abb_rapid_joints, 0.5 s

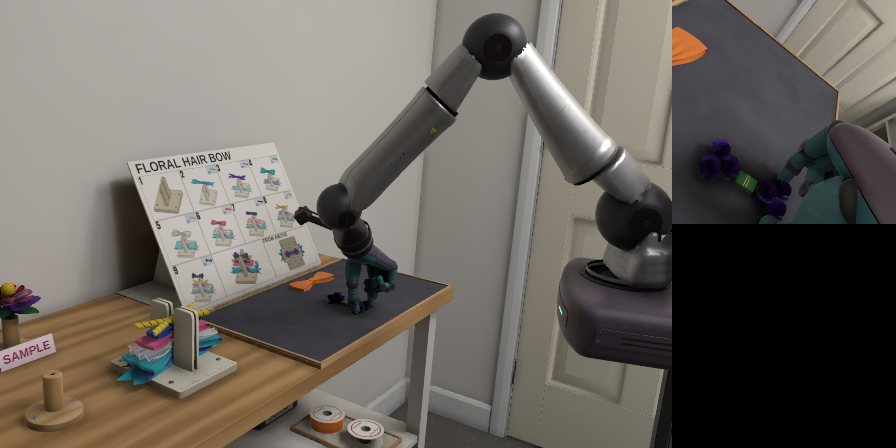R joints -11 45 -2 95 147 -65 -38, 498 -28 24, 0 0 -100, -36 -93 0, 19, tips 15 23 124, 15 69 125, 7 44 73, -10 40 65, -21 39 59. Torso joints 637. Base. Camera 246 1155 489, 25 -94 -25, -96 -27 5
MoveAbsJ [-11.4,44.9,-1.9,95.2,147.0,-65.1,-37.9], vmax, fine, tool0;
g_MoveTo 18.8;
Set_thumb [15.3,22.7,124.3];
Set_index [15.1,69.3,125.2];
Set_middle [6.5,43.7,73.4];
Set_ring [-10.2,40.1,65.4];
Set_little [-21.1,39.3,58.9];
Set_torso [637.0];
Set_base [0.0,0.0,0.0];

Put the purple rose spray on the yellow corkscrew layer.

MoveAbsJ [-11.6,41.8,-1.0,94.5,146.9,-68.4,-40.1], vmax, fine, tool0;
g_MoveTo 3.8;
Set_thumb [15.3,28.7,123.3];
Set_index [15.1,63.3,124.2];
Set_middle [6.6,43.7,67.5];
Set_ring [-10.1,41.0,60.6];
Set_little [-20.4,40.3,55.2];
Set_base [-0.1,-0.2,0.0];
